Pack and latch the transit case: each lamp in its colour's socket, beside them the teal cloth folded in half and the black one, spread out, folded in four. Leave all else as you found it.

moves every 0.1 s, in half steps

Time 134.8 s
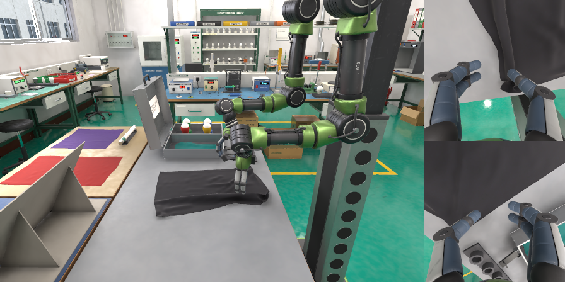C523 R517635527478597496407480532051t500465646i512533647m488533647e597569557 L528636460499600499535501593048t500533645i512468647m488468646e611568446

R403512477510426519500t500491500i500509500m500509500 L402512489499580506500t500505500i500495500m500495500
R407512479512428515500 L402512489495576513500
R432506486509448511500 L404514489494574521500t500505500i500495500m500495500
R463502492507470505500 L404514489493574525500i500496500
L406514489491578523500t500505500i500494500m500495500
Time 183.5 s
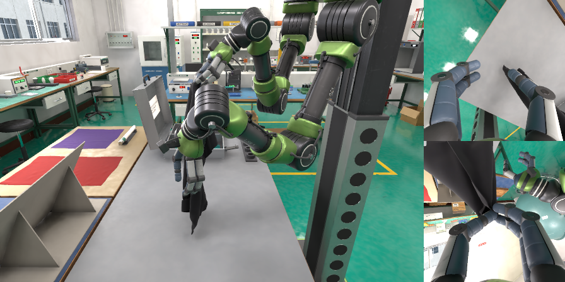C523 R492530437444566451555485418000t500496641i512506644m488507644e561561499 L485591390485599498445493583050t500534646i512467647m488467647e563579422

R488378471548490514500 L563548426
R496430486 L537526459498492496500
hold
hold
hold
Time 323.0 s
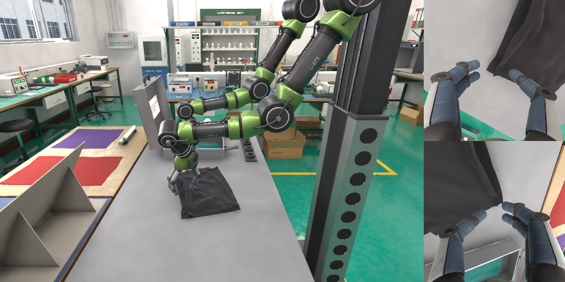C523 R467635518465593493407465491025t500479645i512520646m488520646e551558543 L474634454489599497582511556051t500535646i512467647m488467647e551558445

R614518539498556454500t500503499i500497499m500497499 L491500558508424483500
R618520540497560458500t500499500i500501500m500501500 L493504561507422489500
R622522542494562466500t500503500i500498500m500498500 L498504563505422495500
R614520539493560477500t500506499i500495499m500496499 L496506563506420497500
R580514527494542487500t500509497i500492498m500493498 L495506561504420498500
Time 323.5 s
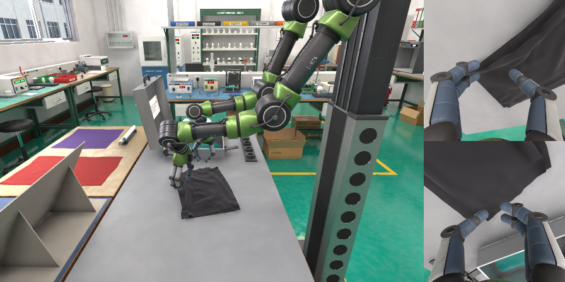C523 R491640527487599499406488531018t500482644i512517646m488517646e563563548 L472635466497600498541503591051t500535646i512467647m488467647e550558447

Rt500498501i500501501m500502501 L493508561504420498500
Ri500504501 L491508561504420500500
L491510560504420500500
L491508561504420500500
Rm500501500 L495506555504426500500
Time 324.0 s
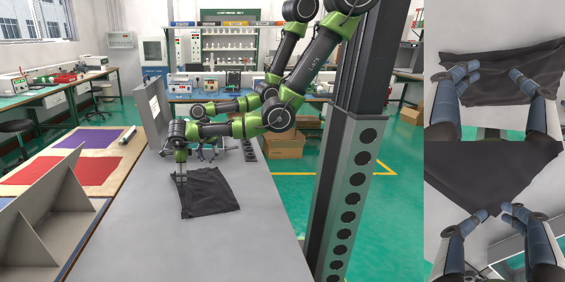C523 R494641527489599499408490537024t500479645i512520647m488520647e567565550 L470637478500600499487501599051t500535646i512467647m488467647e556560450

L499502540504450500500
hold
L501498506502490502500
hold
hold
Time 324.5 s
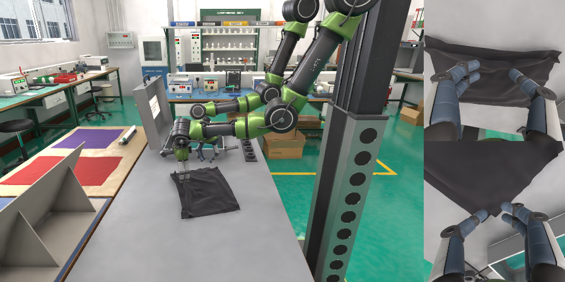C523 R494641528489599499408490537024t500479645i512520647m488520647e567565550 L470637482500600500470500595051t500535646i512467647m488467647e558561451

hold
hold
hold
R502500502
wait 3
R497518510501488494500
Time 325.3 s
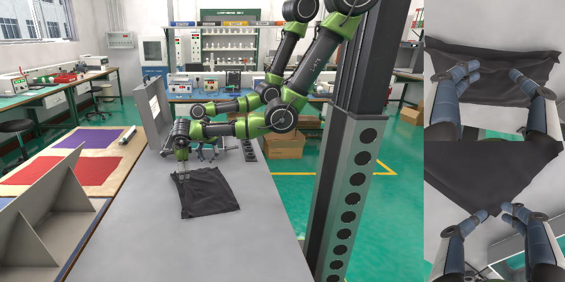C523 R494641528489599499407490537024t500479645i512520647m488520647e567565550 L470637482500600501470499595051t500535646i512467647m488467647e558562451

R494540519503478490500
R492562521502476484500
R496572513502484484500 L502500500
R499562506500492486500
R502546502
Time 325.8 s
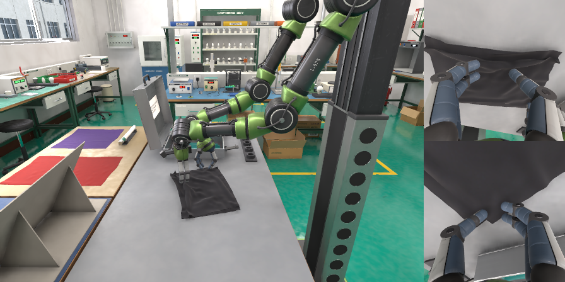C523 R492653531499600499403500526024t500479645i512520647m488520647e554560548 L470637482500600500470500595051t500535646i512467647m488467647e558562451

R504526501
hold
hold
hold
hold
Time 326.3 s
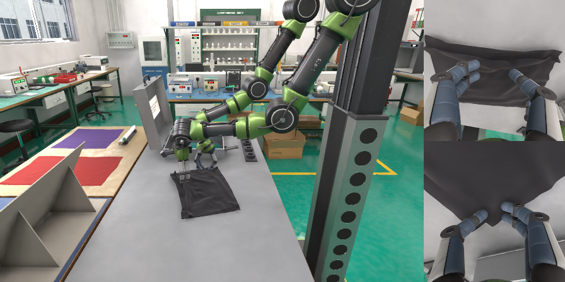C523 R492655531500600499403500525024t500479645i512520646m488520647e551558548 L470637482500600501470499595051t500535646i512467647m488467647e558562451

R512504501
R522502499i500500501
R530500500
R536500502
R534502502i500498500m500499500
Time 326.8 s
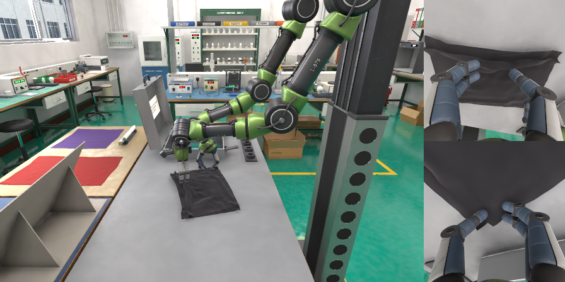C523 R496654531499600499403500525025t500479645i512522647m488521647e555560548 L470637482500600501470499595051t500535646i512467647m488467647e558562451

R526498501500500500500t500497501i500500499m500502500
R518474500501502506500t500497500m500502500
R514444498500504514500t500496500i500503500m500504500
R512420486497504525500t500495500i500505500m500504500
R518414468496502531500i500504500
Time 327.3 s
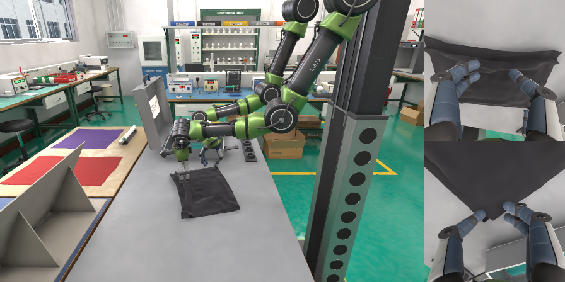C523 R498646530491600499404492527033t500474646i512525647m488524647e567565550 L470637482500600501470500595051t500535646i512467647m488467647e558562451

R530430432495492527500t500493500i500507500m500507500
R538450397496480519500t500497500i500503500m500504500
R543470372497468510500t500492500i500508500m500509500
R543482360498464504500t500497500i500503500m500503500
R547488355498462500500t500490500i500510500m500509500
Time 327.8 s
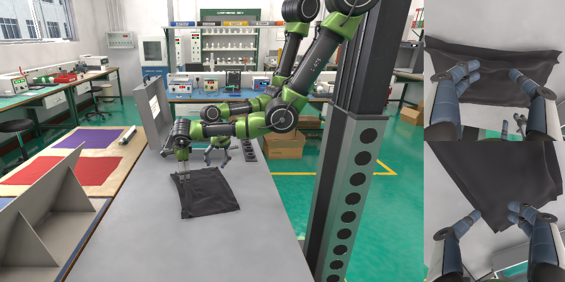C523 R505638508481598494402482511048t500467646i512532647m488532647e578567548 L470637482500600500470500595051t500535646i512467647m488467647e558562451

R546490363498464498500m500507500
R534492401498474498500
R521494445
hold
hold
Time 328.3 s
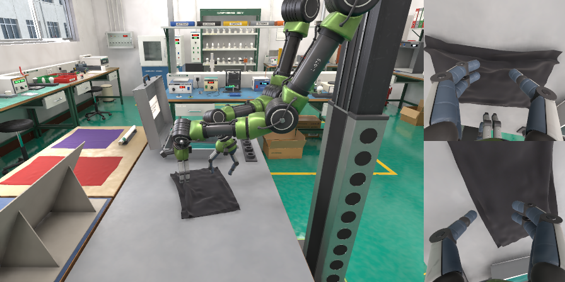C523 R511637492483598491402482498062t500460646i512539647m488538647e575566543 L470637482500600501470499595051t500535646i512467647m488467647e558562451

hold
hold
R499510506503502496500 L500518502498504500500t500502500i500497500m500497500
R497520510505504491500 L500538502498506500500
R496530515506506487500 L499554504500508500500
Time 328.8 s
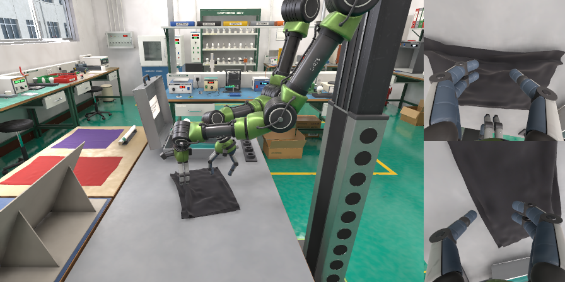C523 R510639493486599493401485499062t500460646i512539647m488538647e574566542 L470641482500600500472500596055t500536646i512465647m488465647e557561451

R494536515508506483500 L499560504500508500500
R494560513509500479500 L498562502
R495582509511496476500 L500564502
R500582504508494483500 L500556500
R502562502 L502542500
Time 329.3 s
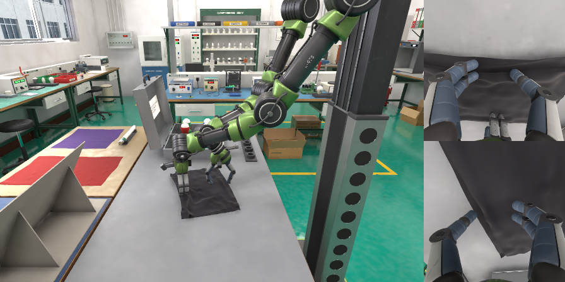C523 R509652495499600499400499498062t500460646i512539647m488539647e562561536 L469653482500600500475500597055t500537646i512464647m488464647e549557453

R504534502 L504524500
R504514501502500500500
hold
hold
Lt500501500
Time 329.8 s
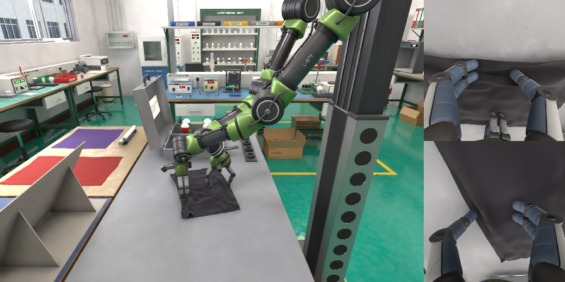C523 R509655495499600500400499497062t500460645i512539646m488539647e558559533 L469655482500600499475501597056t500537645i512464647m488464646e547555453

Lm500501500
R502504502t500504500i500497500m500497500 Lt500497500i500503500m500502500
R500502502t500511498i500492499m500492499 L504504500t500492499i500507499m500506500
R496502502t500520496i500485498m500485498 L504502500502502500500t500483496i500513497m500512498
R496502502t500530491i500477495m500476495 Lt500475492i500521495m500521496
R496500502500498498500t500527491i500477495m500476495 L504502502t500475491i500521495m500524495
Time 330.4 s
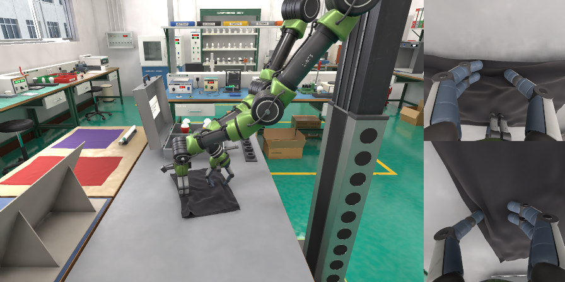C523 R508655495499600500400499497032t500478642i512527645m488527645e557559533 L469655482500600500475500597032t500522642i512475645m488471645e547556453

R496500502t500515496i500484497m500484497 Lt500485496i500514497m500518497
R494498501t500504500i500494499m500494499 Lt500515507i500490504m500493504
R494498501t500490506i500505503m500505503 L504496502500502500500t500521508
R494496499t500483507i500512504m500512504 Lt500516506i500489504m500489504
R494498501t500482506i500513504m500513504 Lt500506502i500495502m500491503
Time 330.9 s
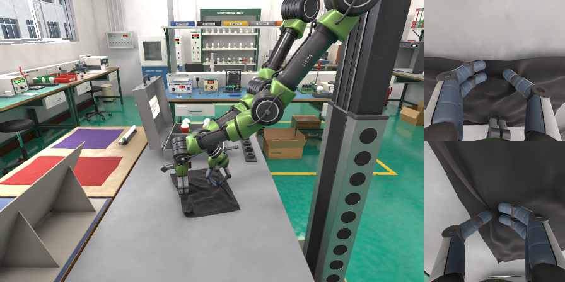C523 R507655495500600500400500497015t500485642i512517644m488517644e555558532 L469655483500600500476500597031t500525645i512476646m488478646e547556453

R494498501500498500500t500490504i500507503m500507503 Lt500500501i500500501m500497501
R494500501i500504502m500505502 Lt500495499i500504499m500502500
R494500501t500502500i500500501m500501501 L504502500500502500500t500487496i500510497m500509498
R492502501t500512497i500493499m500493499 Lt500479492i500516495m500515496
R492502501t500521492i500486496m500486496 Lt500475489i500520493m500520493
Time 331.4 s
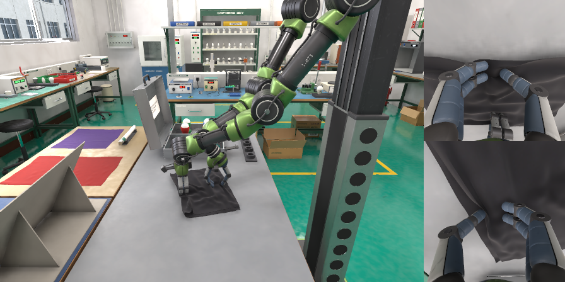C523 R506655495500600500400500496026t500477645i512520645m488520645e554557532 L469655482501600500477500597014t500515642i512484644m488484645e547555453

R492500501t500527488i500481493m500480493 Lt500482492i500515495
R496500500500498500500t500522489i500481493m500481493 Lt500491497m500511497
R496498500t500512495i500488496m500488496 Lt500498501i500504500m500506500
R496498500t500509497i500490497
R496498500m500490497 L504498500500502500500t500498501i500504500m500505499
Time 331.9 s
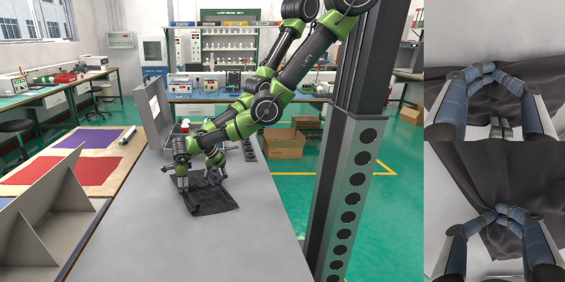C523 R504655495500600500400500495000t500494639i512509643m488509643e552555531 L469655483500600500477500597000t500504639i512493643m488493643e547555453

R494500501t500513494i500487495m500487495 Lt500489495i500510496m500511495
R494500501500498500500t500515493i500485494m500486494 Lt500485492i500514494m500515493
Rm500485494 Lt500485492i500514494
Rt500516492i500485493 Lt500485492i500513494m500516493
Li500512495
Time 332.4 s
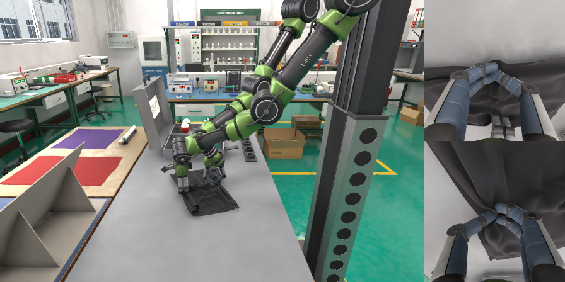C523 R503655495500600500400500494000t500495640i512508644m488507644e550554530 L469655482501600500478500598000t500502639i512497642m488494644e546555453

Ri500484492m500485493 L502500500500502502500t500485492i500512494m500516492
Rt500517491 Lm500517492
Li500512494
L502500500500500500500t500485491
hold
Rt500516491
R504500500t500509496i500491496m500491496 L502494502t500495497i500502498m500507496
R508496501t500495502i500503500m500504501 L502486502t500516504i500483503m500487502
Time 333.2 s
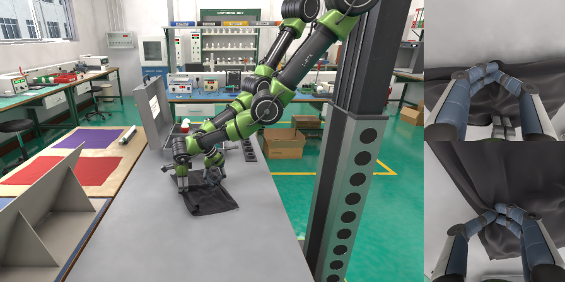C523 R503655495500600500400500494000t500495640i512508644m488507644e550554530 L469655482500600500479500598000t500502640i512498643m488495644e547555453

R514490500t500484505i500511502m500513503 L502480500t500528506i500475504m500473503
R518480500498500502500t500485505i500510502m500511503 L502478500t500530505m500472502
R520458502499500504500t500480504i500515502m500517502 L504476500t500523503i500479502
R520438502497504504500t500493502i500506501m500506501 L504476501
R518440502498526502500t500491500i500509500m500509500 L504476502t500505500i500492500
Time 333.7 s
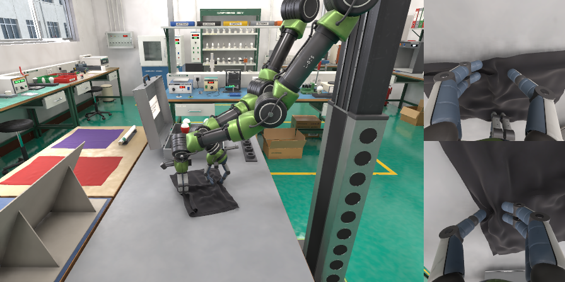C523 R506649495499600499400499494031t500475646i512522647m488523647e558559534 L469651482500600500479500598049t500534646i512469647m488467646e550557452

R516456502500552498500t500497500i500504500m500503500 L502478502
R512476503502576496500t500494500i500507500m500506500 L502484500
R510488501500590496500t500497500i500504500 L500490500
R510492501500596498500t500495500i500505500m500506500
R512494501498598500500t500497500m500504500
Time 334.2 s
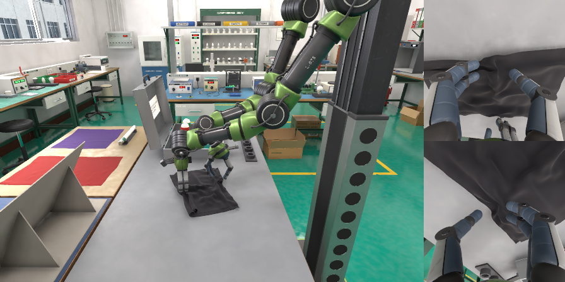C523 R508644495500600500409500541043t500469646i512529647m488529647e566564540 L469648482500600500479500598052t500535645i512466647m488466646e552558452

R512494501498600500500t500496500i500505500m500505500
R512494501498600500500t500497500
R512494501498600500500t500496500i500505500m500504500
R512496501498594500500
R508496499498568500500i500502500
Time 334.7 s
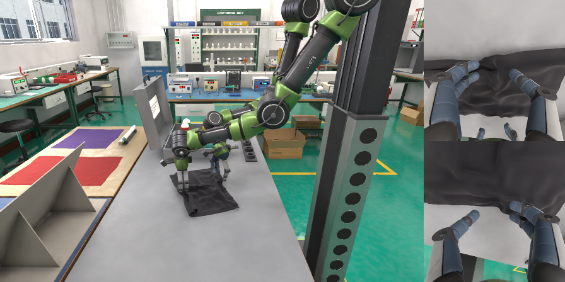C523 R510643495500600500456500590054t500464646i512535646m488535647e579568547 L469648482500600500479500598052t500535645i512466647m488466646e552558452

R506498499
Rt500499500
hold
hold
R502498500500500500500
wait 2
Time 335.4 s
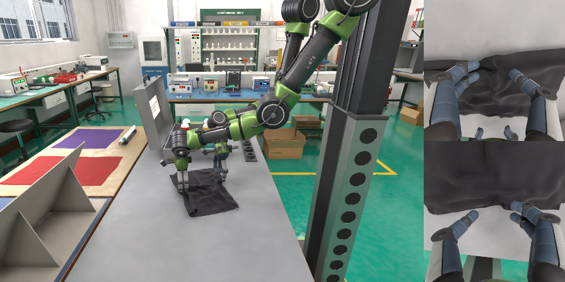C523 R510643495500600499472501596055t500463646i512536646m488535647e582568549 L469648482500600500479500598052t500535645i512466647m488466646e551558452

R500534496500488500500
R499566494500478500500
R499566494500478500500
R501542496
R502526498
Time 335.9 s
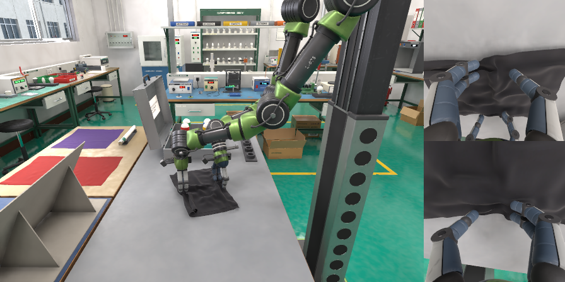C523 R510652494500600499462501592055t500463646i512536646m488535647e577567546 L469648482500600500479500598052t500535645i512466647m488466646e551558452

R502526500
R502522500
hold
R502506502
hold
Ri500501501
